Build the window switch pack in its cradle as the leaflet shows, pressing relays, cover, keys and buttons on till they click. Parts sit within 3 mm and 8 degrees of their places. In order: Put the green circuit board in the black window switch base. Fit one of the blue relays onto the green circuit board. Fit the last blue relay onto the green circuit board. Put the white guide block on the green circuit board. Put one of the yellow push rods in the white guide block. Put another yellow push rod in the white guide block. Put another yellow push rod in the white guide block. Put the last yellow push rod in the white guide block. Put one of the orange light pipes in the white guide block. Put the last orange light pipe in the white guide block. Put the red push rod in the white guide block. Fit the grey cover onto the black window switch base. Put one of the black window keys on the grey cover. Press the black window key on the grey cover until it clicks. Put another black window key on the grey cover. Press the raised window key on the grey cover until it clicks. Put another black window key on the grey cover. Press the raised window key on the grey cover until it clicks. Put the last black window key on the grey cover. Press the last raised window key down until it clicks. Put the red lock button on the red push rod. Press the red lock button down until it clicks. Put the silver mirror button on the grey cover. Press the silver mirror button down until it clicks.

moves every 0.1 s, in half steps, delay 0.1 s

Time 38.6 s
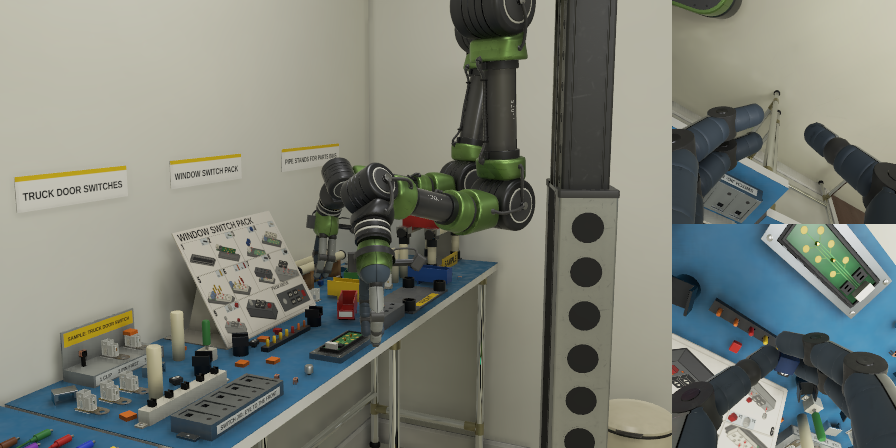C509 R491601681487598487529492405003t500488646i512503645m488513647e581551707 L515595541500600500504500400029t500524645i512477646m488477646e582552611

R497500491
hold
hold
hold
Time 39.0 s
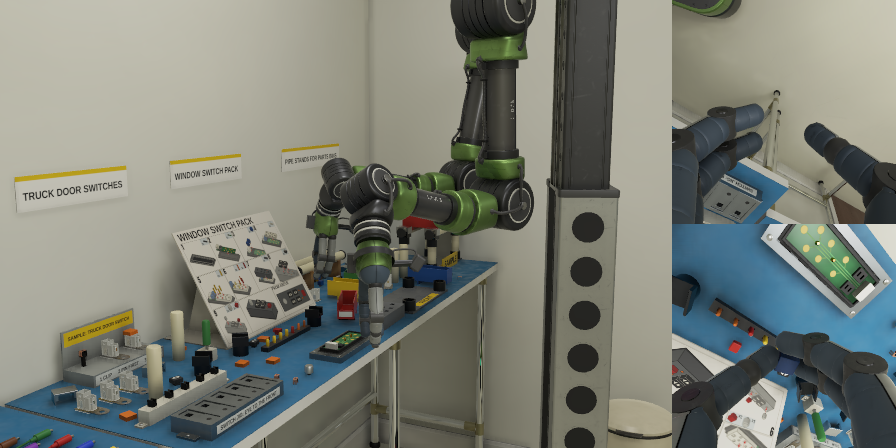C509 R490601680487598488529492405003t500488646i512503645m488513647e580551707 L514595540500600500504500400029t500524645i512477646m488477646e581552611

hold
hold
hold
hold
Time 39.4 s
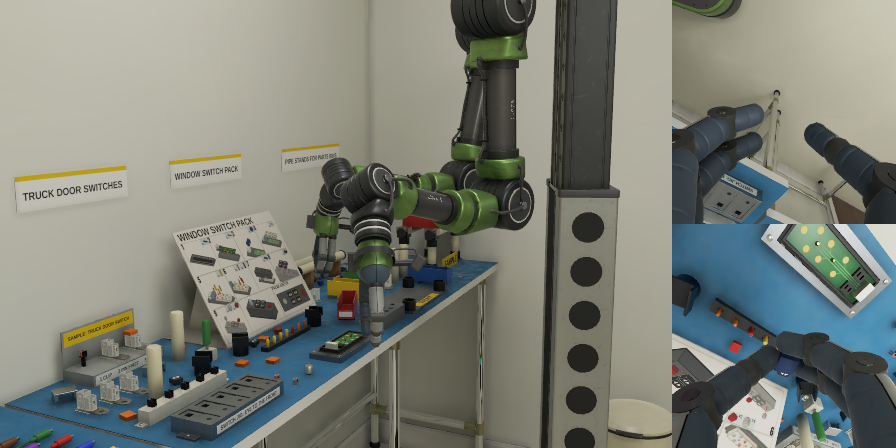C509 R490601680487598487529492405003t500488646i512503645m488513647e580551707 L515595541500600500504500400029t500524645i512477646m488477646e581552611

hold
R502506500e500508500 L502508500e500508500
R502520502e500522500 L504520503e500522500
R504538503e500538500 L504536503e500538500
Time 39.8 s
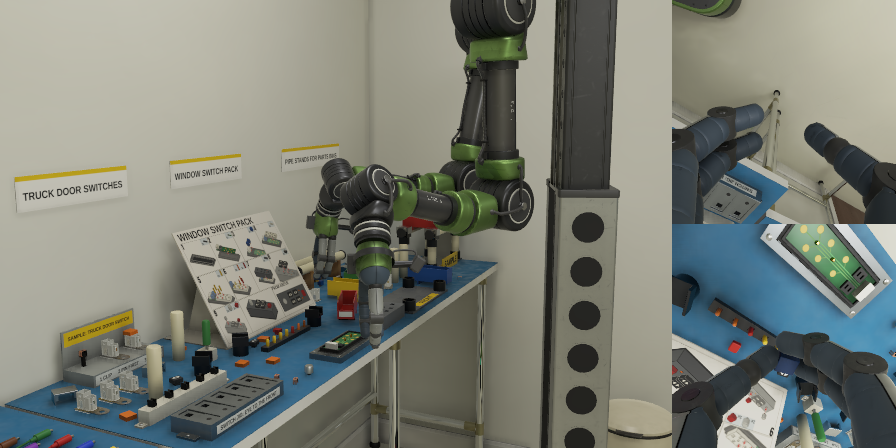C509 R490602680487598488529492405003t500488646i512503645m488513647e580551707 L514596540500600500504500400029t500524645i512477646m488477646e581552611

R504554503e500548500 L502550502e500548500
R502562500e500552500 L502560500e500552500
R502560500e500552500 L502560500e500552500
R502552500e500550500 L502554500e500550500
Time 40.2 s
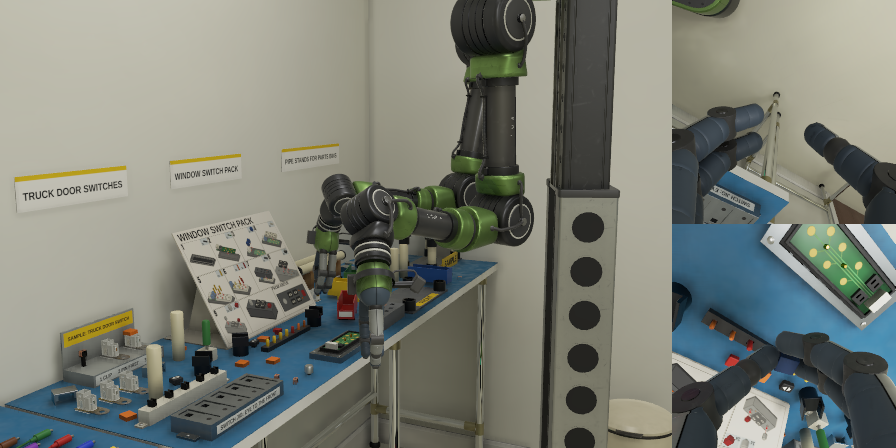C509 R491610680487598488529492405003t500488646i512503645m488513647e580559707 L515604540500600500504500400029t500524645i512477646m488477646e581560611

R502546500e500550500 L502548502e500550500
R502546502e500550500 L502546502e500550500
R502548502e500550500 L502546502e500550500
R502548502e500550500 L502548500e500550500
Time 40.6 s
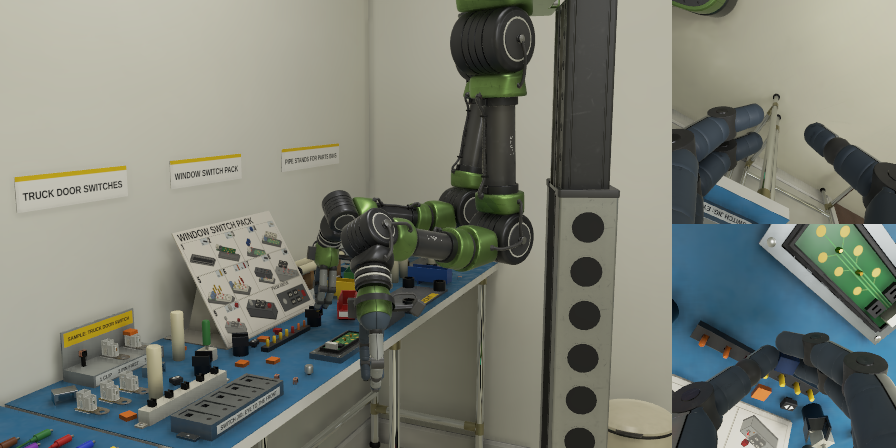C509 R490621680487598488529492405003t500488646i512503645m488513647e580568707 L515615540500600500504500400029t500524645i512477646m488477646e581569611

R502544500e500550500 L502544500e498550500
R502532500e498548500 L502534500e498548498
R502516500
hold
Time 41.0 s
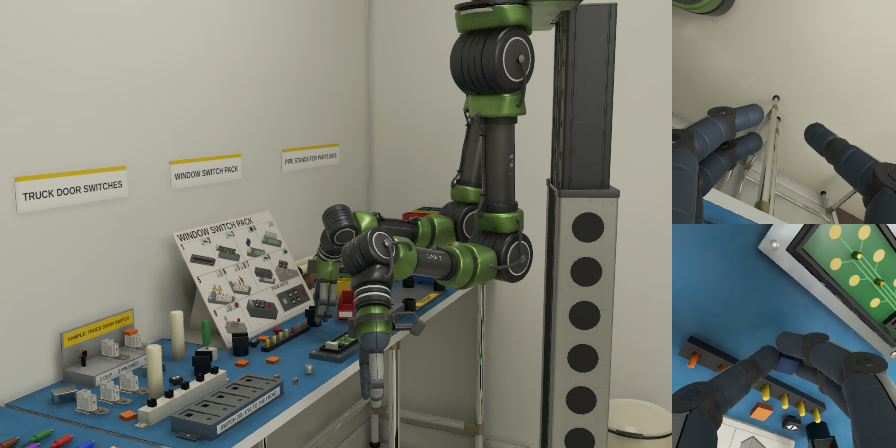C509 R490628680487598488529492405003t500488646i512503645m488513647e580577707 L515623540500600500504500400029t500524645i512477646m488477646e581578611

hold
hold
hold
R492518497504500499500
R483532493506500499500
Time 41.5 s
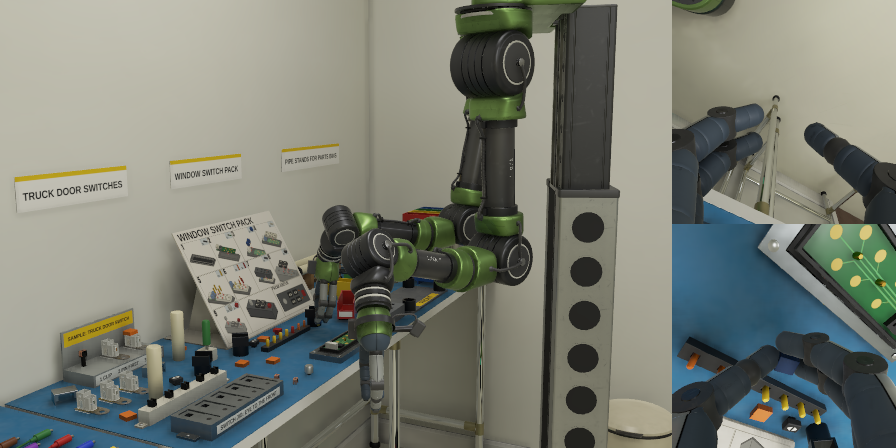C509 R490629680487598488529492405003t500488646i512503645m488513647e580578707 L515623540500600500504500400029t500524645i512477646m488477646e581579611

R481542493506500499500
R487542496
R494530497
hold
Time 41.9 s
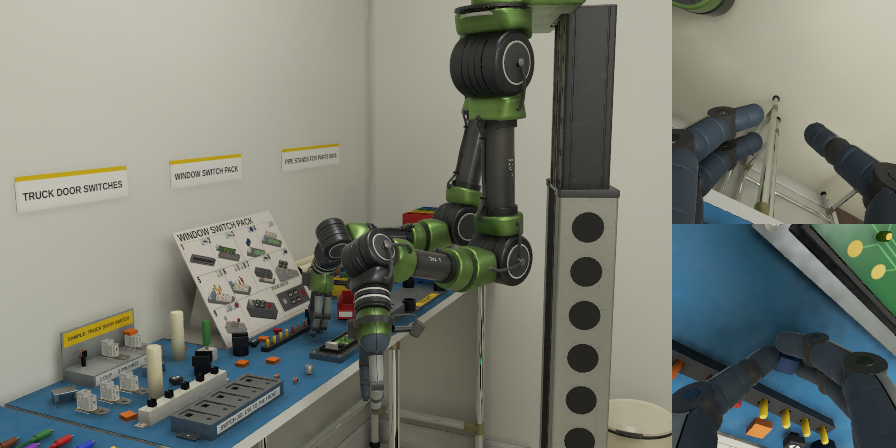C509 R487635679488599491529495404003t500488646i512503645m488513647e577577705 L514623540500600500504500400029t500524645i512477646m488477646e581579611

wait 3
R502500502
R502502502
R502504502
R502504500
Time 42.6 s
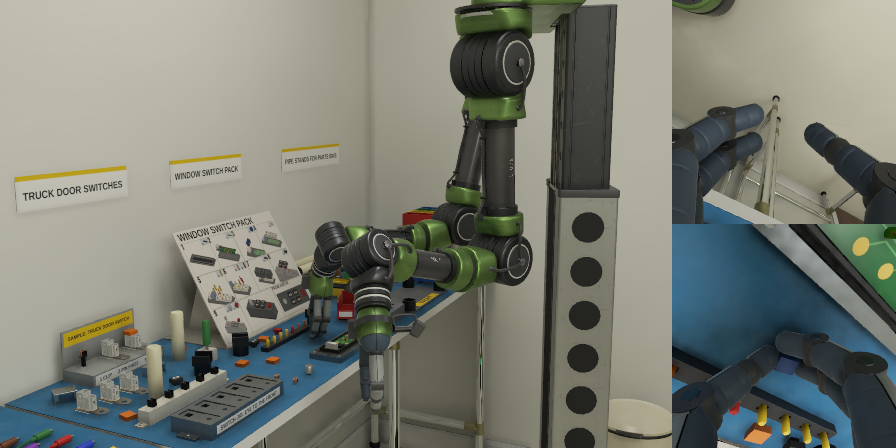C509 R487637679488599491529495404003t500488646i512503645m488513647e576577705 L515623540500600500504500400029t500524645i512477646m488477646e581579611

hold
R502502500
R502502502
R502504502
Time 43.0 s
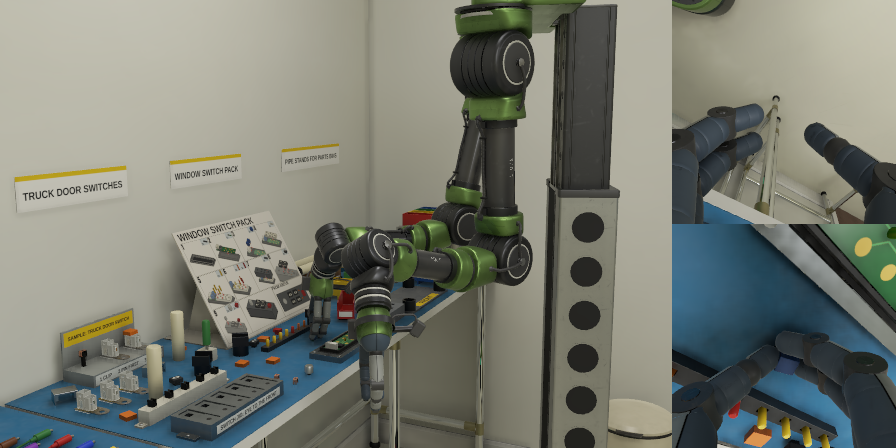C509 R487638679488599491529495404003t500488646i512503645m488513647e576577705 L515623540500600500504500400029t500524645i512477646m488477646e581579611

hold
R502498500
hold
hold
